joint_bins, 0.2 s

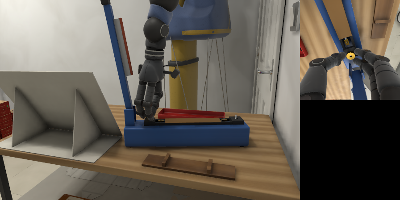R joints 24 104 -73 84 -49 14 159, 256 -1003 111, -12 -2 -99, 17 -99 0, 22, tips 0 -23 176, 15 22 178, -15 20 177. Torso joints 908. Base. Camera 693 -1597 356, -57 78 -27, 81 58 -4

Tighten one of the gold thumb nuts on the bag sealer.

122 131 129 134 137 123 91 39 128 128 128 128 129 128 128 130 128 128 128 128 128
